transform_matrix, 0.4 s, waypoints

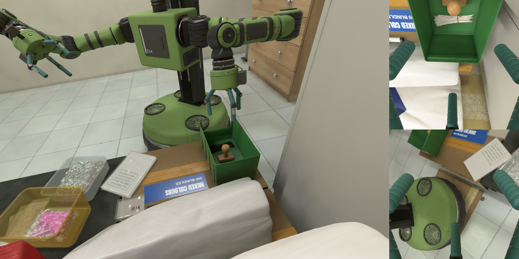R 493 -75 655, -13 76 -63, 99 14 -4, 102. L 293 437 493, 18 18 -97, -95 27 -13, 102. Camera 740 648 834, -62 -48 -62, -55 83 -10
right matrix: -0.054 0.990 -0.131 0.493 0.632 0.135 0.763 -0.075 0.773 -0.041 -0.633 0.655; gripper: 0.102
left matrix: -0.241 -0.954 0.179 0.293 -0.946 0.272 0.176 0.437 -0.217 -0.126 -0.968 0.493; gripper: 0.102

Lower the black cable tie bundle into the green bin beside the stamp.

right matrix: -0.053 0.990 -0.131 0.493 0.632 0.135 0.763 -0.075 0.773 -0.042 -0.633 0.655
left matrix: -0.231 -0.954 0.188 0.295 -0.944 0.267 0.194 0.439 -0.236 -0.133 -0.963 0.504
